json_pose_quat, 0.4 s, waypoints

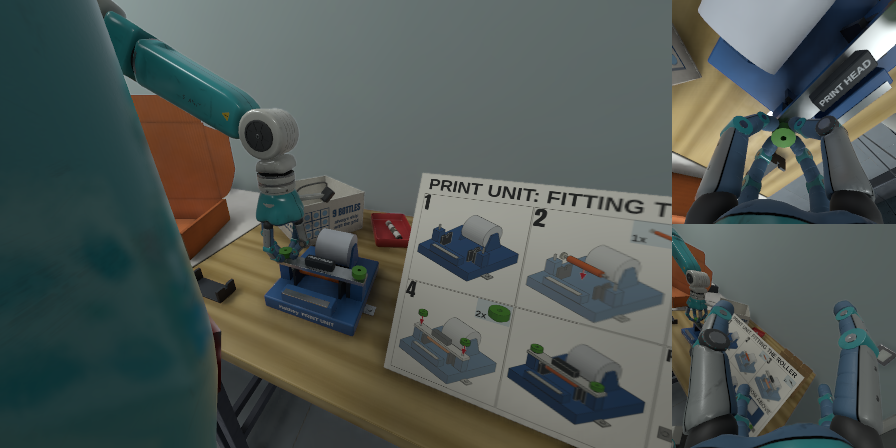R 430 -167 422, 40 91 -7, 85 -40 -36, 126, tips 0 -73 123, 72 0 123, 0 72 123, -72 0 123. L 262 423 87, 1 0 -100, 48 -88 0, 20, tips 0 16 122, 17 0 122, 0 -17 123, -16 0 122. Base. Head 54 27. Camera 129 74 334, 52 72 -46, 81 -59 0
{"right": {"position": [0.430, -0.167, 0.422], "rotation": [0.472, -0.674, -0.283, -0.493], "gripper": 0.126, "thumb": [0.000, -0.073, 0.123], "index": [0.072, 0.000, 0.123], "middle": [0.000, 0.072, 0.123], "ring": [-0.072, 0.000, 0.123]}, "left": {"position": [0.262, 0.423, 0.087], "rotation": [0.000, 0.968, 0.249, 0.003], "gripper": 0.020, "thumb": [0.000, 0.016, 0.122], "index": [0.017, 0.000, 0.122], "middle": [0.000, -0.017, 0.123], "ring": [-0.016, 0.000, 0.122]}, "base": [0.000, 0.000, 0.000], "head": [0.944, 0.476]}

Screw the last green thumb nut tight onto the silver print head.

{"right": {"position": [0.430, -0.166, 0.422]}, "left": {"position": [0.263, 0.424, 0.086], "rotation": [0.001, 0.980, -0.199, 0.004], "gripper": 0.005, "thumb": [0.000, 0.003, 0.115], "index": [-0.002, 0.001, 0.111], "middle": [-0.001, 0.003, 0.112], "ring": [0.003, 0.001, 0.112]}, "head": [0.941, 0.473]}
